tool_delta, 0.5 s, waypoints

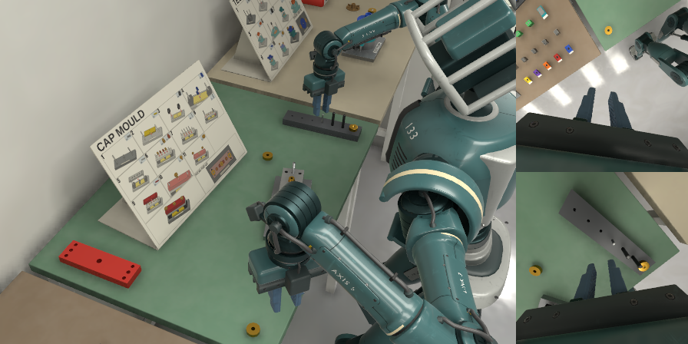R 190 949 1304, 0 100 -1, 86 1 51, 22. L 49 745 511, 0 100 0, 94 0 35, 24. Base. Camera 1046, 0 68 74, 100 -1 0

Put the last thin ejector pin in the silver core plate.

R524528505500501490500 L500500500501500500500 B500500500
